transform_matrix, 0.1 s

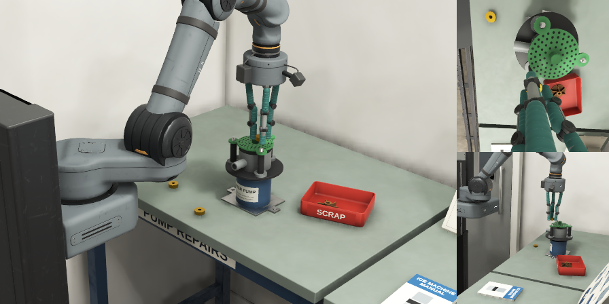R 555 -33 205, -1 1 -100, 63 78 0, 23. Base. Camera -686 -1116 912, 66 63 -42, 70 -72 2
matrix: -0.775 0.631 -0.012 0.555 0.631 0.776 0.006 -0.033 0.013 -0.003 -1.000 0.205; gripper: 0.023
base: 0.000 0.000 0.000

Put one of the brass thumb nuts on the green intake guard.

matrix: -0.800 0.600 -0.003 0.557 0.600 0.800 0.004 -0.033 0.005 0.001 -1.000 0.196; gripper: 0.014
